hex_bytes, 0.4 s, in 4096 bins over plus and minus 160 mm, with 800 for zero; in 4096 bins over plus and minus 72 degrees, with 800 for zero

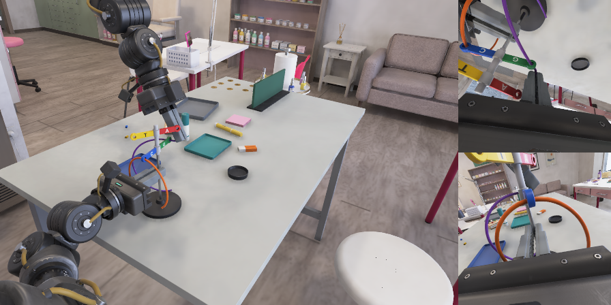R -141 409 607, 57 0 82, 82 0 -57, 6. L -95 337 655, 43 86 -28, 41 8 91, 2. Base. Camera 508, 3 50 87, 100 -6 0

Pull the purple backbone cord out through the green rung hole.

800800800800800800FF861381A9A87B998B7F1FFF800800800
